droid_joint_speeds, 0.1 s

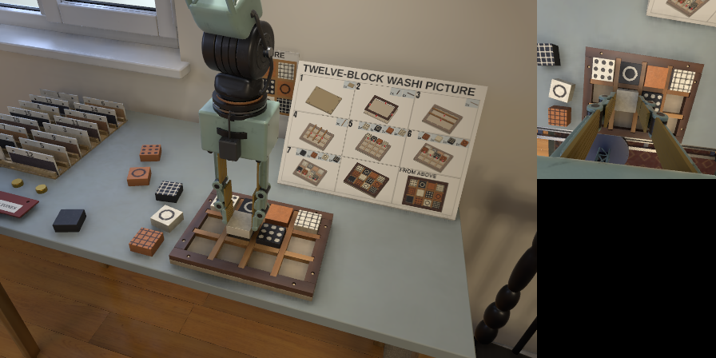R joints 9 44 110 0 27 -9, 754 -113 70, 0 0 -100, 0 -100 0, 49. Torso joints 143. Camera 193 -326 614, 77 22 -60, 30 -96 3

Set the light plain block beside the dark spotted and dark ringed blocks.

[0.00, 0.03, -0.01, 0.00, -0.02, 0.00, 0.78, 0.000]
